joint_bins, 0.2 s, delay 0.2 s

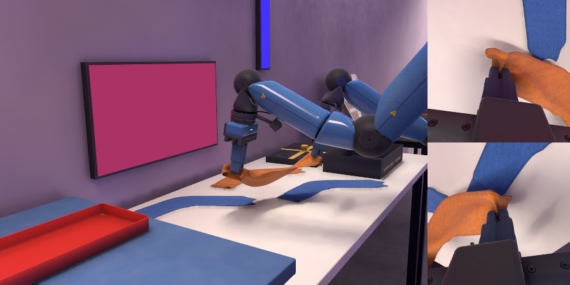R joints -31 17 108 0 -110 84, 493 34 138, 22 13 -97, -77 -58 -26, 4. L joints 8 30 89 0 -110 -5, 620 292 139, 16 2 -99, 6 -100 -1, 3. Torso joints 642. Base. Camera 79 1190 403, 56 -81 -18, -83 -56 -3

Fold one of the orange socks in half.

128 128 127 128 128 128 17 128 129 127 128 129 128 1 128 130 128 128
